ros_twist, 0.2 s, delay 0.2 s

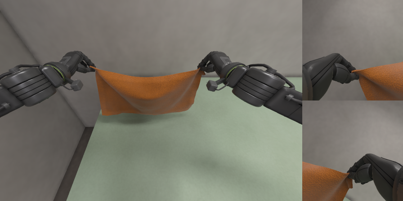R 528 -186 1151, 66 21 -73, 74 0 67, 0, tips 14 39 104, 19 44 106, 4 41 105, -11 38 102, -23 40 92. L 527 218 1152, 65 -21 -73, -74 -1 -67, 0, tips 15 -33 105, 18 -42 106, 4 -42 106, -11 -38 102, -23 -40 92. Base. Head 0 46. Camera 134 0 1383, 70 0 -72, 0 -100 0

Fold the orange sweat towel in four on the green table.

right_twist: {linear: {x: 0.000, y: 0.000, z: 0.000}, angular: {x: 0.00, y: 0.00, z: 0.00}}
right_gripper: {position: 0.000}
right_thumb: {thumb_x: 0.000, thumb_y: 0.000, thumb_z: 0.000}
right_index: {index_x: 0.000, index_y: 0.000, index_z: 0.000}
right_middle: {middle_x: 0.000, middle_y: 0.000, middle_z: 0.000}
right_ring: {ring_x: 0.000, ring_y: 0.000, ring_z: 0.000}
right_little: {little_x: 0.000, little_y: 0.000, little_z: 0.000}
left_twist: {linear: {x: 0.000, y: 0.000, z: 0.000}, angular: {x: 0.00, y: 0.00, z: 0.00}}
left_gripper: {position: 0.000}
left_thumb: {thumb_x: 0.000, thumb_y: 0.000, thumb_z: 0.000}
left_index: {index_x: 0.000, index_y: 0.000, index_z: 0.000}
left_middle: {middle_x: 0.000, middle_y: 0.000, middle_z: 0.000}
left_ring: {ring_x: 0.000, ring_y: 0.000, ring_z: 0.000}
left_little: {little_x: 0.000, little_y: 0.000, little_z: 0.000}
cmd_vel: {linear: {x: 0.000, y: 0.000}, angular: {z: 0.00}}
head: {pan: 0.00, tilt: 0.00}
